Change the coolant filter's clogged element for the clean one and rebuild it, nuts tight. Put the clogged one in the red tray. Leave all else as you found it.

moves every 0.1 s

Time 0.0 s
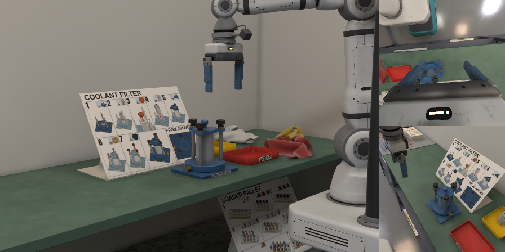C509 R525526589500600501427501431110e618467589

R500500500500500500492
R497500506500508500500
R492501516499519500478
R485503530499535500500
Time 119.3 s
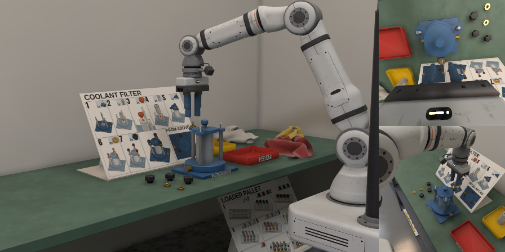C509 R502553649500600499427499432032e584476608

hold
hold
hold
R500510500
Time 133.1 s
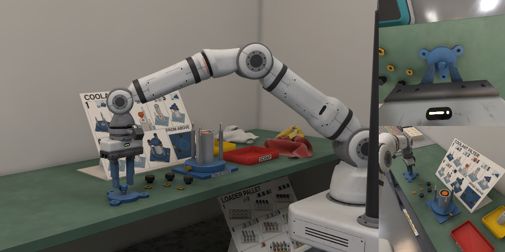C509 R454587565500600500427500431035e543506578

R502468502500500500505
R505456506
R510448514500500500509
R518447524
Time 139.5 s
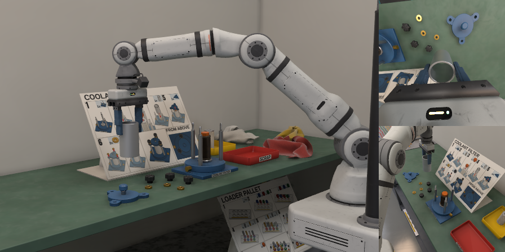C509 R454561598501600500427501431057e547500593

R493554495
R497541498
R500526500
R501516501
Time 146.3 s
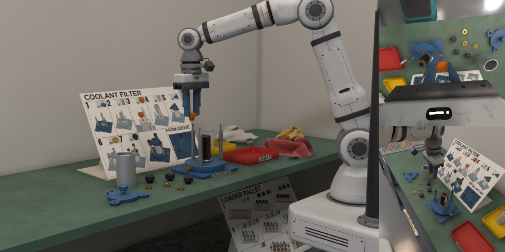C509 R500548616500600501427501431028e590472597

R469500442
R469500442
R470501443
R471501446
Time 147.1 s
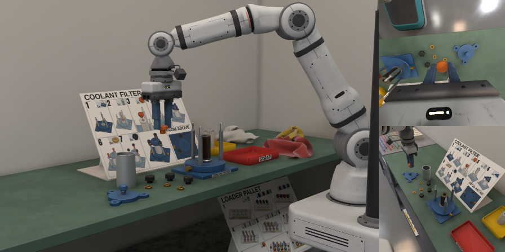C509 R480554581500600500427500431028e573480586

R496555492
R498562495
R499564497500500500500
R500561498
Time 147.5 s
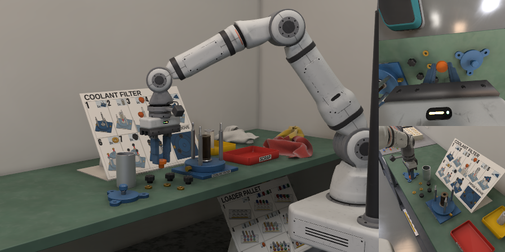C509 R479579579500600500427500431028e566484585

R500551500
R500538500
R501524501
R501514500
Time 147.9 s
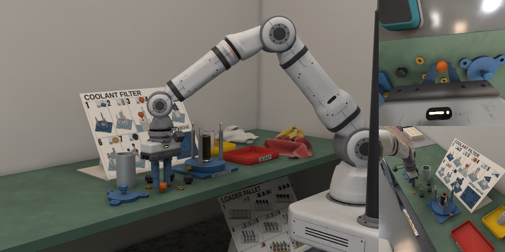C509 R479594579500600500427500431028e560488584

R500506500
hold
hold
R500500500
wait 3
R500500500500500500512
hold
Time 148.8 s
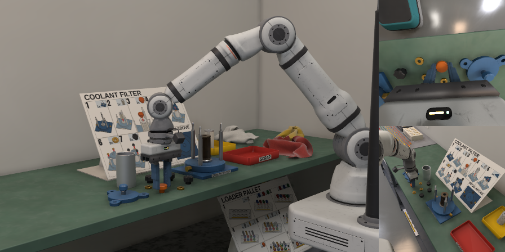C509 R479594579500600500427500431028e559489584

hold
hold
hold
hold
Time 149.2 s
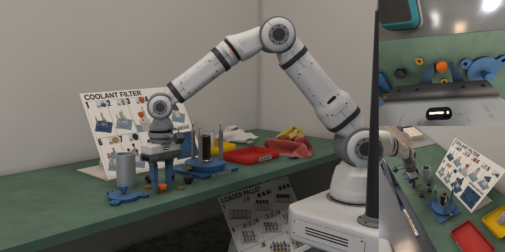C509 R479594579500600500427500431040e559489584

R500497500
R500491500
R500480500
R501466502500500500503
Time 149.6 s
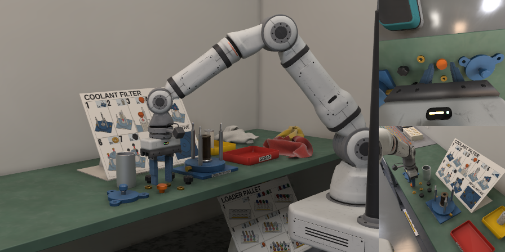C509 R479589579500600500427500431040e561487585

R502454505
R505445510
R509443517
R515446527
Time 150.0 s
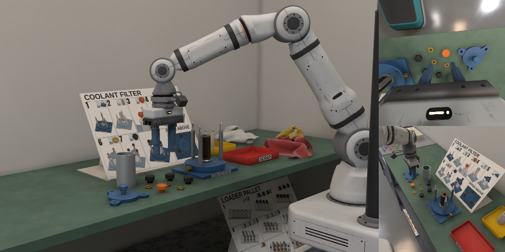C509 R482567584500600500427500431043e569481587

R520454537500500500504
R524465545
R527477551
R529488554
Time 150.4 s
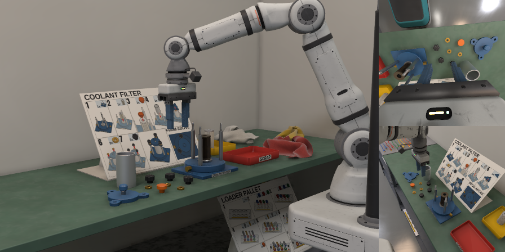C509 R492554603499600500427500431047e581475592

R530495556500500499504
R531498557
R530500556
R529500554501500500500
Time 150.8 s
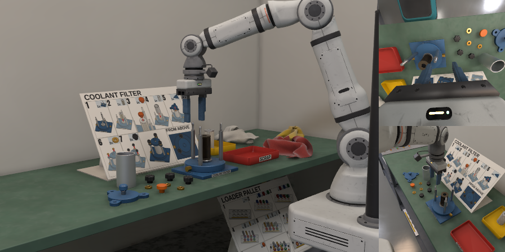C509 R505553625500600499427500431051e590472598

R526502548
R519504535
R511505521501500500503
R505503509
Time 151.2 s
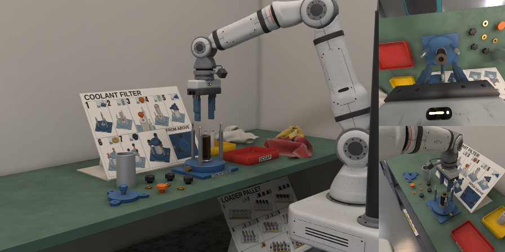C509 R512554638500600500427500431051e594472601

R502501503
hold
hold
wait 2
R500508500
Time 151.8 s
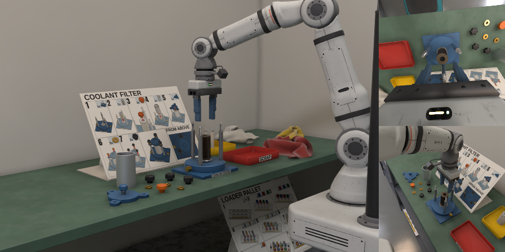C509 R512554639500600500427500431054e594472601

R500517500
R500526500
R500530499
R500532499
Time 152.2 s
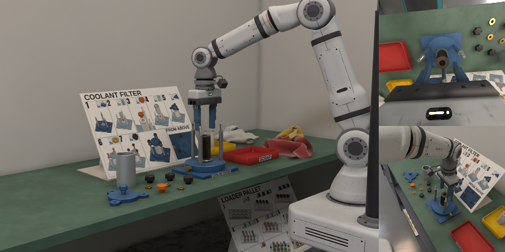C509 R512564638500600500427500431054e591472602

R500531500
R500523500
R500515500
hold
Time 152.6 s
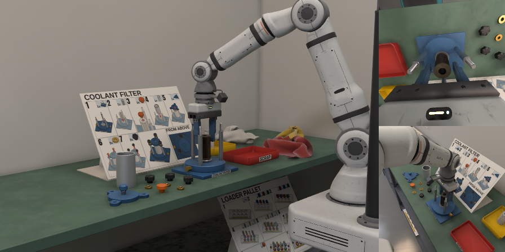C509 R512574638500600500428500431054e588474604

R500502500
hold
R500500500500500500479
hold
hold
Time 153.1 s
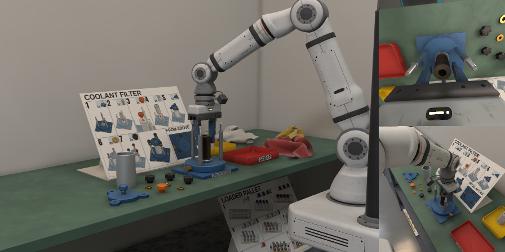C509 R512574638500600500428500431047e588474604

hold
hold
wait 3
R500490500
R500480500
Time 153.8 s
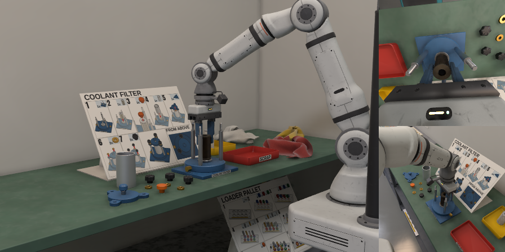C509 R512573638500600500428500431039e588474604

R500472500
R500468500
R500458501500501500500
R502447502500502500500
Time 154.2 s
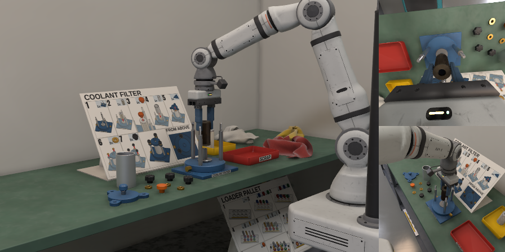C509 R512560639500600500427500431039e593472602

R505444504
R507449508500501500500
R513466514500501500500
R521484520500502500500
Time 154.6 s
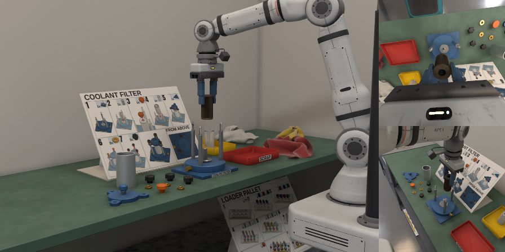C509 R515540642500600500426500433039e598470600

R532496530
R541499539500502499500
R546499545500502499500
R547500546500502500500
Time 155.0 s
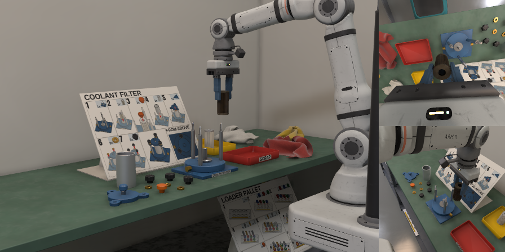C509 R531539656500600500424500435039e605469601

R547500546501502500500
R546500544501502500500
R537500536
R528504527501501499500
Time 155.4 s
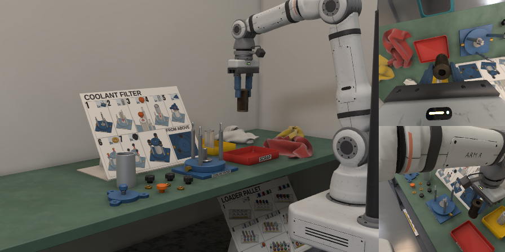C509 R549539673499600500422499437039e609469603

R518518518501501499500
R512534511500502499500
R507551507500502500500
R505560504500502500500
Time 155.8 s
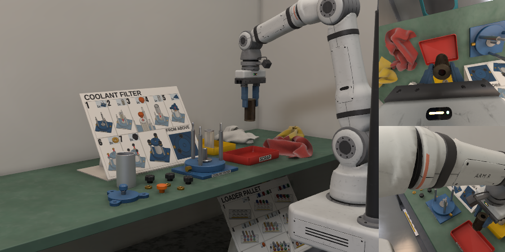C509 R555552679500600500421500439039e608469607

R504565502500502500500
R503563501500502500500
R501552500501502500500
R500538500
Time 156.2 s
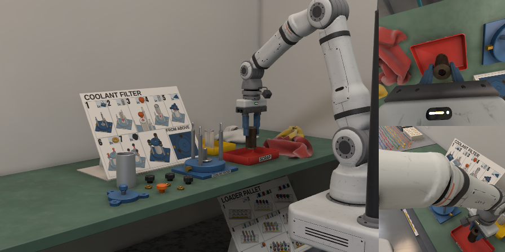C509 R556577679500600500419500441039e603472614

R500524499
R500515499
R500506500
hold
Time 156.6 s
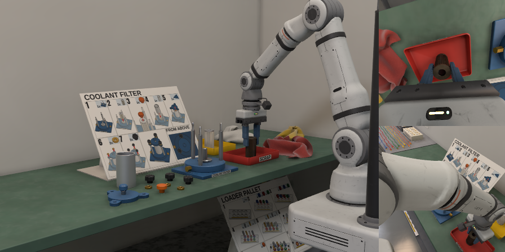C509 R555584679500600500419500441039e601473617

hold
R500501500500500500514
hold
hold
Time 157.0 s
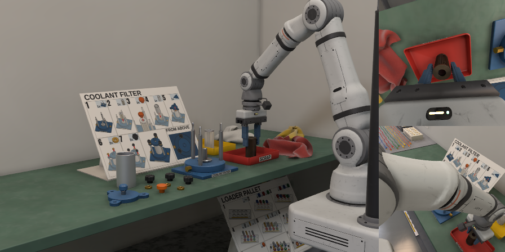C509 R555584679500600500419500441049e601473617

hold
R501498500
R500491500
R500483500
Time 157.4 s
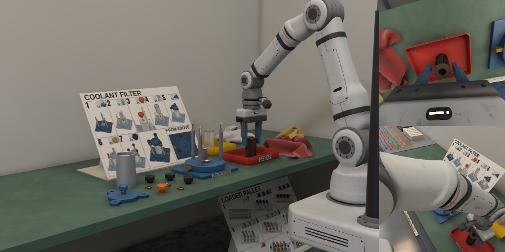C509 R555582679500600500419500441053e601473617

R500477500
R500475500
R500475500
R499477501
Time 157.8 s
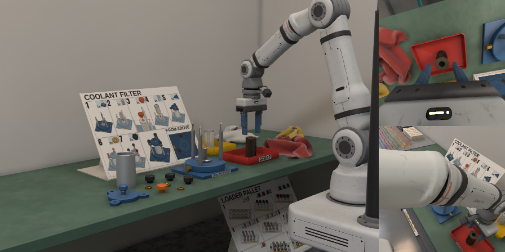C509 R556572679500600500419500441053e604471613

R494484508
R486491516
R475497528
R467499538
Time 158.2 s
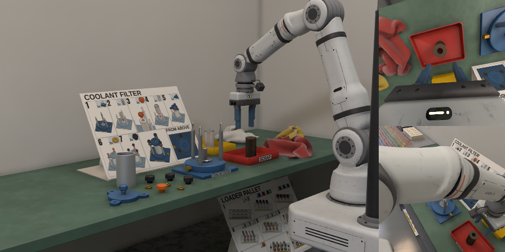C509 R549568687500600500419500441053e601473617

R463500545500499500500
R461501547
R460501547
R460501547500499501503
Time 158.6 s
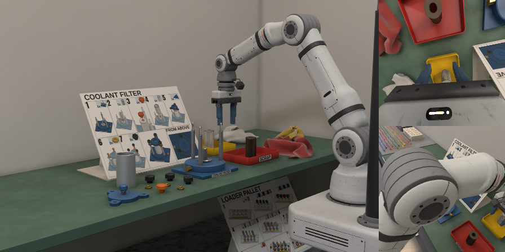C509 R533569707501600500420500440053e588484633

R462501546
R465502542
R473505531
R483507520
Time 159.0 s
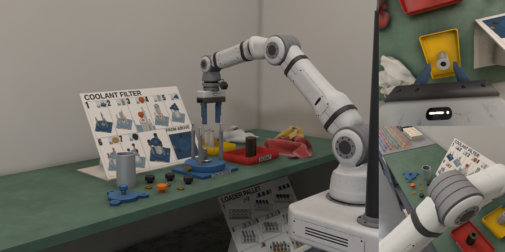C509 R520570722500600499420500440056e577499648

R493504509
R498501503
hold
hold
R500508497500499500497
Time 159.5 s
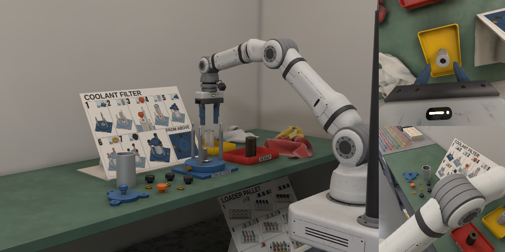C509 R519571723500600500420500440056e575502650

R500516495
R500524496
R501526498
R501523499
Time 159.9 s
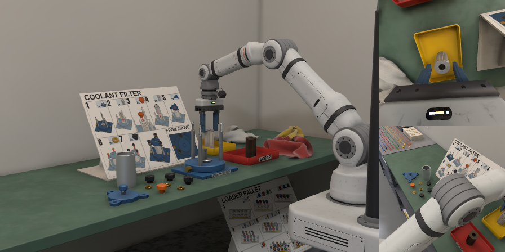C509 R519579722500600500421500439053e575502650

R500516499
R500507500
hold
hold
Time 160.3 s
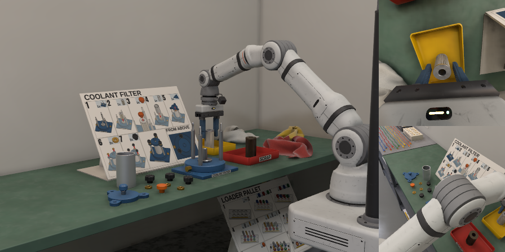C509 R519584722500600500421500439053e574503650

R500499500500501500480
hold
hold
hold
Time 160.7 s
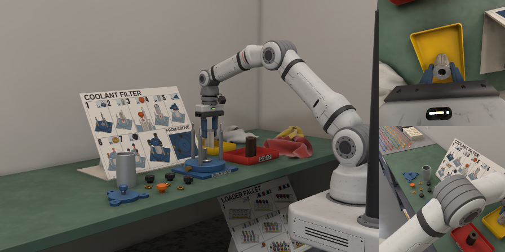C509 R519584722500600500420500440039e574503650

hold
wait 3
R500491499
R500481499
R500472500501499500500
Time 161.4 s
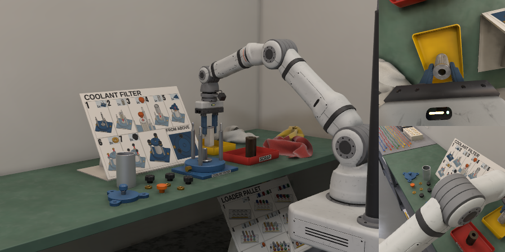C509 R519579722500600500420500440039e575502650

R500467500
R500456497500499500500
R499445492500499500500
R498439483500498500500
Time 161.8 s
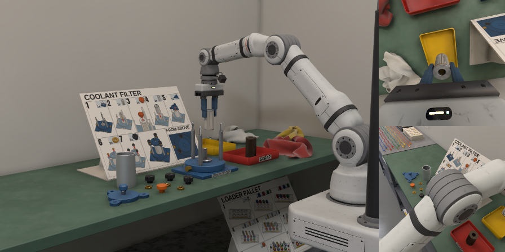C509 R519560720500600501421500439039e576499647

R498442472
R497453458499498500500
R497465446499498500500
R496481438
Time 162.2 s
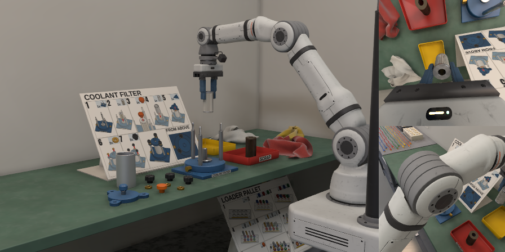C509 R517542701500600500423500436039e580489635

R496492434500498500500
R495500433
R495503433499498500500
R496507433499498499500
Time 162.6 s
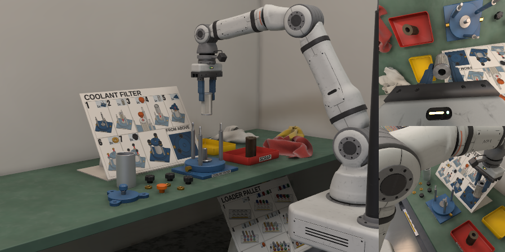C509 R515543674500600501425500434039e587478618

R496510434
R496515435500498500500
R496520438499498500500
R497530445499498500500
